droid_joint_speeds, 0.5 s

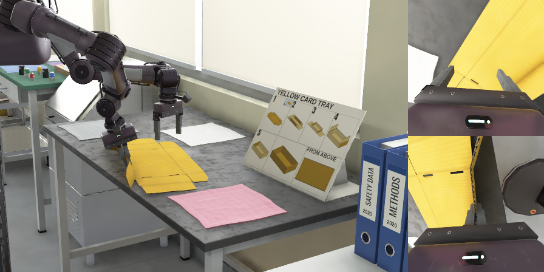R joints 69 29 -117 104 -47 -40 57, 380 -78 839, 26 5 -96, -95 -16 -27, 2. L joints 29 -3 -3 61 -72 -91 28, 536 109 880, 0 -1 -100, -75 -66 1, 102. Torso joints 859. Base. Camera 343 -2146 1523, 14 95 -28, 99 -14 0

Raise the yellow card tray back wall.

[0.01, 0.01, -0.38, 0.16, 0.77, -0.52, -0.31, 1.00, 0.08, 0.02, -0.02, -0.08, 0.05, 0.03, -0.61, 0.04, 0.001, 0.000, 0.000, 0.000]
